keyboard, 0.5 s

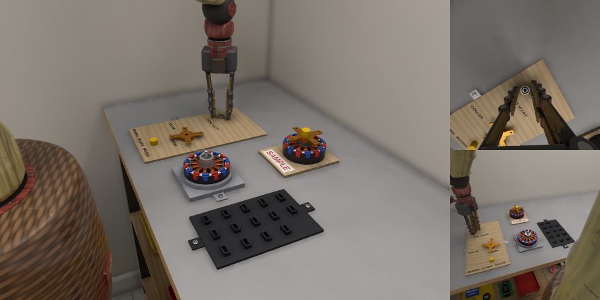R -16 445 969, 0 100 0, 100 0 -8, 29. Camera 471, 0 51 86, 100 1 0

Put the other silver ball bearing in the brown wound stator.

> x29
